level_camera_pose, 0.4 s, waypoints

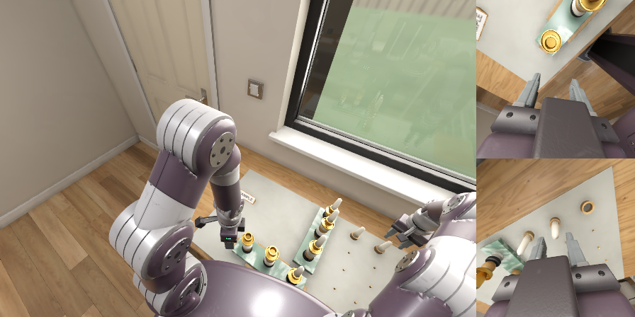R 605 766 274, 0 100 0, 61 0 -79, 41. L -26 674 256, -1 100 0, -6 0 -100, 60. Base. Camera 894, 0 74 68, 100 0 0
R651691319500600500561500421041 L493669314499600500494500400060 B500500500

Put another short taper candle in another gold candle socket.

R651706319500600500562500421041 L494669314499600500494500400060
